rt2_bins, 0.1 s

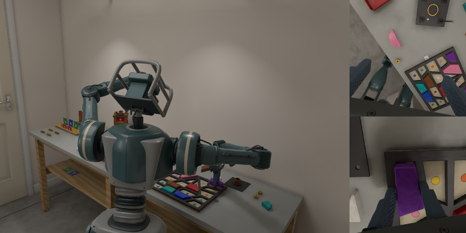R 405 -323 41, -1 0 -100, -97 25 1, 37. L 477 149 374, 0 0 -100, 35 -94 0, 110. Base. Camera -940 -361 764, 94 21 -26, 22 -97 4

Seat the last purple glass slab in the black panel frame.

0 128 128 126 127 127 127 255 128 128 128 128 128 128 0 128 128 128
